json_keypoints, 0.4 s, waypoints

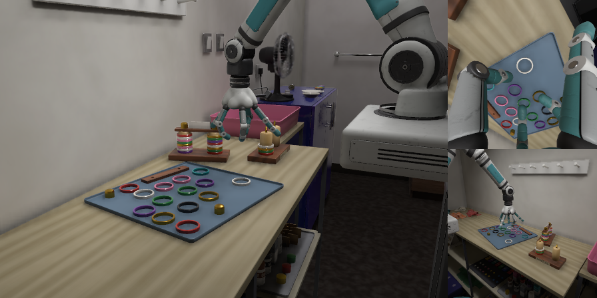R 525 -121 157, 0 -1 -100, 3 100 -1, 62, tips 0 -39 140, 110 -36 132, 23 31 140, -23 31 140, -113 -36 129. Base. Camera 36 965 443, 43 -86 -27, -89 -45 0
{"arm": {"points": [525.1, -118.9, 276.7, 523.7, -161.4, 157.3, 526.4, -79.8, 156.2], "thumb": [0.0, -39.0, 140.3], "index": [110.0, -35.9, 131.8], "middle": [23.0, 31.1, 140.0], "ring": [-22.9, 31.4, 140.3], "little": [-112.7, -36.5, 129.4]}, "base": [0.0, 0.0, 0.000]}

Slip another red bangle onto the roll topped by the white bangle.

{"arm": {"points": [515.1, 25.7, 263.9, 511.0, -15.7, 144.2, 518.9, 65.1, 143.5], "thumb": [0.0, -38.0, 140.3], "index": [114.0, -36.9, 127.8], "middle": [22.6, 31.3, 140.8], "ring": [-23.1, 31.4, 139.8], "little": [-112.7, -36.4, 129.5]}, "base": [0.0, -0.1, 0.000]}
